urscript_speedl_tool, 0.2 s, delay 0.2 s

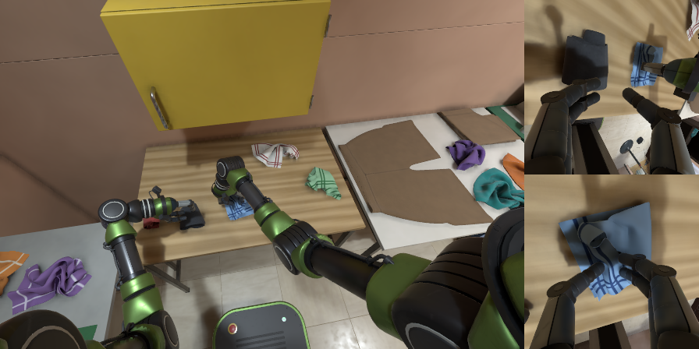R -114 840 457, 26 96 7, 93 -27 24, 19, tips 0 -19 146, 12 18 147, -12 18 147. L -275 754 368, 39 87 30, 82 -48 30, 31, tips 0 24 146, 12 -23 147, -12 -24 147. Base. Head -9 54. Camera 1654, 0 82 58, 100 0 0

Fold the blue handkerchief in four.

speedl(in_tool([-0.002, -0.004, -0.033, 0.15, 0.00, 0.00]), a=5) # right
rq_move(207) # right
set_thumb([0.000, 0.000, 0.000]) # right
set_index([0.000, 0.000, 0.000]) # right
set_middle([0.000, 0.000, 0.000]) # right
speedl(in_tool([0.000, 0.000, 0.000, 0.00, 0.00, 0.00]), a=5) # left
rq_move(193) # left
set_thumb([0.000, 0.000, 0.000]) # left
set_index([0.000, 0.000, 0.000]) # left
set_middle([0.000, 0.000, 0.000]) # left
set_base([0.000, 0.000, 0.00])
set_head([0.00, 0.00])
